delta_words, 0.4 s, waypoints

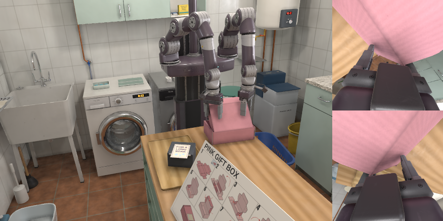R 218 602 1308, 3 100 -3, 82 -4 -57, 67. L 400 601 1339, -2 100 -2, 57 3 82, 70. Base. Camera 746, -2 39 92, 100 6 0

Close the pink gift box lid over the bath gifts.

R left 8 down 2 away 2 tipaway 1 cw 1 tipleft 1 close 2 L down 4 tipaway 2 ccw 1 tipright 1 close 5 B500500500
